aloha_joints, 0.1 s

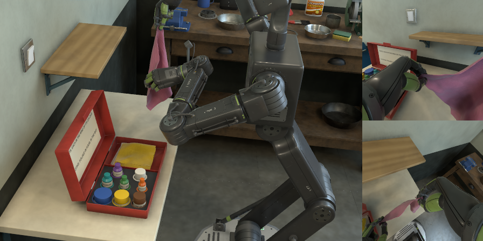R joints 148 43 -119 107 -75 90 -64, 450 -210 1227, 9 33 -94, 55 -80 -23, 0, tips 16 42 123, 25 53 125, 7 52 124, -10 43 56, -22 42 51. L joints 64 9 -75 123 2 -115 122, 459 -51 1060, 55 -42 -73, -78 -58 -25, 0, tips 16 -44 122, 24 -55 125, 6 -54 124, -10 -43 56, -22 -42 51. Torso joints 439. Base. Camera 210 1626 1965, 6 -84 -53, -99 -10 5
[1.118, 0.158, -1.311, 2.142, 0.029, -1.999, 2.122, 0.00, 0.016, -0.044, 0.122, 0.024, -0.055, 0.125, 0.006, -0.054, 0.124, -0.010, -0.043, 0.056, -0.022, -0.042, 0.051, 2.586, 0.758, -2.076, 1.866, -1.317, 1.565, -1.124, 0.00, 0.016, 0.042, 0.123, 0.025, 0.053, 0.125, 0.007, 0.052, 0.124, -0.010, 0.043, 0.056, -0.022, 0.042, 0.051, 0.439, 0.000, 0.000, 0.000]

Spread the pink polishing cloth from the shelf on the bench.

[1.280, 0.175, -1.392, 2.154, 0.237, -2.009, 2.205, 0.00, 0.017, -0.057, 0.116, 0.022, -0.046, 0.122, 0.006, -0.047, 0.121, -0.010, -0.044, 0.056, -0.021, -0.042, 0.051, 2.586, 0.859, -2.057, 1.945, -1.374, 1.541, -1.186, 0.00, 0.017, 0.059, 0.116, 0.022, 0.043, 0.121, 0.006, 0.045, 0.120, -0.010, 0.043, 0.056, -0.021, 0.041, 0.052, 0.440, 0.000, 0.000, 0.000]
